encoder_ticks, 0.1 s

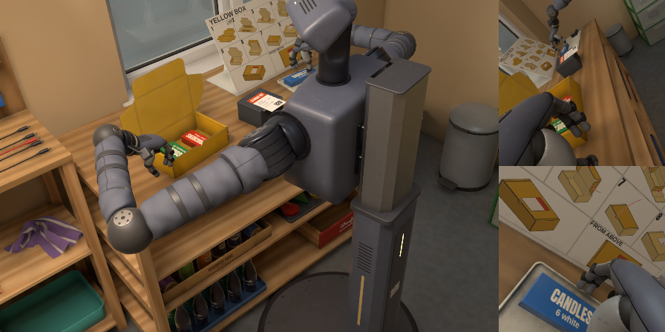R joints 41 72 -43 77 68 -50 16, 569 -566 48, -1 0 -100, 97 -23 -1, 61, tips 15 8 124, 24 84 125, 7 84 125, -10 40 66, -21 39 59. L joints 55 71 -54 109 118 -68 -57, 443 242 142, 2 -16 -99, -9 98 -17, 30, tips 14 -24 125, 24 -69 125, 7 -69 126, -10 -40 66, -21 -40 60. Torso joints 601. Base. Camera -571 940 1064, 55 -57 -62, -75 -66 -6
2513,2868,1556,2922,2819,1475,2230,61,15,8,124,24,84,125,7,84,125,-10,40,66,-21,39,59,2678,2859,1436,3286,3395,1280,1402,30,14,-24,125,24,-69,125,7,-69,126,-10,-40,66,-21,-40,60,601,0,0,2048

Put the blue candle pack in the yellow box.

2495,2856,1551,2906,2810,1503,2230,61,15,8,124,24,84,125,7,84,125,-10,40,66,-21,39,59,2678,2859,1436,3286,3395,1279,1402,30,15,-24,125,24,-69,125,7,-69,126,-10,-40,66,-22,-40,59,601,0,0,2048
